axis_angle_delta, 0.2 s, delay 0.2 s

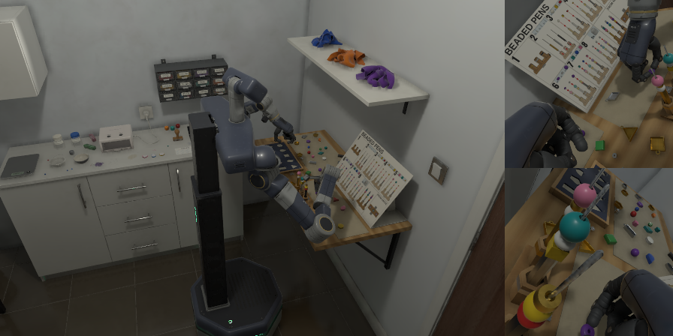R 419 -43 893, 0 0 -100, 21 98 0, 2, tips 18 34 106, 19 58 107, 6 44 64, -10 41 57, -22 41 51. L 321 190 1067, 0 0 -100, -87 50 0, 16, tips 17 -25 107, 17 -69 108, 7 -44 74, -10 -40 66, -21 -39 60. Base. Camera -297 -1358 2062, 23 79 -57, 96 -28 0

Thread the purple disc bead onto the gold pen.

right position: -2.0 2.0 8.7; rotation: -0.01 0.00 -1.00 13.0; gripper: 0.0; thumb: 0.1 0.3 -0.2; index: 0.1 -0.4 -0.2; middle: 0.0 0.1 -0.1; ring: 0.0 0.1 -0.1; little: 0.1 -0.1 0.1
left position: 0.0 0.0 0.0; gripper: 1.6; thumb: 0.0 0.1 0.0; middle: 0.0 0.0 -0.1; ring: 0.0 0.0 0.0; little: 0.0 0.0 0.0
base: 0.0 0.0 0.0
